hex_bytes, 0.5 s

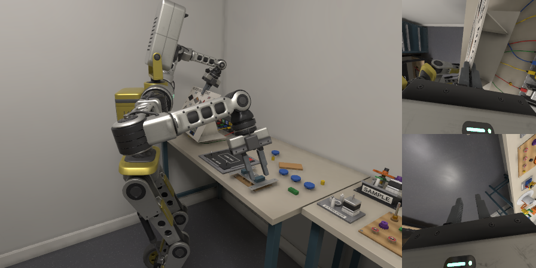R 161 332 624, 30 93 -23, 95 -27 15, 30. L 16 270 1594, -52 86 -4, 79 50 35, 3. Base. Camera 573, 0 32 95, 100 0 0

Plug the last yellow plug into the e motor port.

800800800800800800BA47DA8748BD800800800FFF800800800
